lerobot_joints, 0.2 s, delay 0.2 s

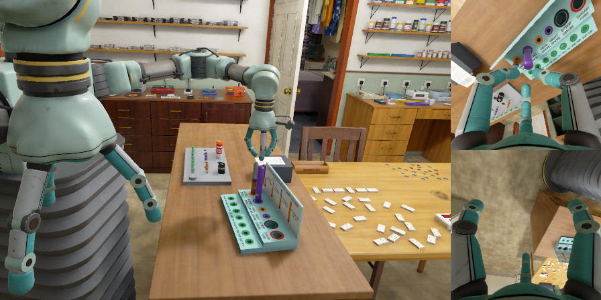R joints -19 125 32 113 -88 103 95, 379 -359 381, 0 0 -100, 0 100 0, 142, tips 0 -82 147, 71 41 147, -71 41 147. L joints 101 48 -103 86 -114 101 -76, 556 322 208, 3 -1 -100, 13 -99 1, 26, tips 0 22 145, 18 -11 145, -18 -10 145. Torso joints 475. Base. Camera 579 -617 592, -14 92 -37, 98 17 4
{"right_j1.pos": -18.6, "right_j2.pos": 125.1, "right_j3.pos": 32.2, "right_j4.pos": 112.7, "right_j5.pos": -88.2, "right_j6.pos": 103.0, "right_j7.pos": 94.8, "right_grip.pos": 100, "right_thumb_x.pos": 0.0, "right_thumb_y.pos": -81.8, "right_thumb_z.pos": 146.7, "right_index_x.pos": 70.7, "right_index_y.pos": 40.8, "right_index_z.pos": 146.7, "right_middle_x.pos": -70.7, "right_middle_y.pos": 40.8, "right_middle_z.pos": 146.7, "left_j1.pos": 100.7, "left_j2.pos": 47.8, "left_j3.pos": -103.0, "left_j4.pos": 85.8, "left_j5.pos": -114.4, "left_j6.pos": 100.8, "left_j7.pos": -76.5, "left_grip.pos": 18, "left_thumb_x.pos": 0.0, "left_thumb_y.pos": 21.8, "left_thumb_z.pos": 145.3, "left_index_x.pos": 17.9, "left_index_y.pos": -10.5, "left_index_z.pos": 144.9, "left_middle_x.pos": -18.0, "left_middle_y.pos": -9.8, "left_middle_z.pos": 144.7, "t1.pos": 475.2, "forward.pos": 0.0, "left.pos": 0.0, "turn_left.pos": 0.0}

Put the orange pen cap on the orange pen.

{"right_j1.pos": -18.7, "right_j2.pos": 125.1, "right_j3.pos": 32.2, "right_j4.pos": 112.7, "right_j5.pos": -88.2, "right_j6.pos": 102.9, "right_j7.pos": 94.8, "right_grip.pos": 100, "right_thumb_x.pos": 0.0, "right_thumb_y.pos": -81.8, "right_thumb_z.pos": 146.7, "right_index_x.pos": 70.7, "right_index_y.pos": 40.8, "right_index_z.pos": 146.8, "right_middle_x.pos": -70.7, "right_middle_y.pos": 40.8, "right_middle_z.pos": 146.8, "left_j1.pos": 106.3, "left_j2.pos": 57.8, "left_j3.pos": -105.0, "left_j4.pos": 89.2, "left_j5.pos": -115.5, "left_j6.pos": 106.3, "left_j7.pos": -76.1, "left_grip.pos": 23, "left_thumb_x.pos": 0.0, "left_thumb_y.pos": 24.8, "left_thumb_z.pos": 146.3, "left_index_x.pos": 21.2, "left_index_y.pos": -12.1, "left_index_z.pos": 145.8, "left_middle_x.pos": -21.0, "left_middle_y.pos": -11.8, "left_middle_z.pos": 146.7, "t1.pos": 475.2, "forward.pos": 0.0, "left.pos": -0.1, "turn_left.pos": 0.0}
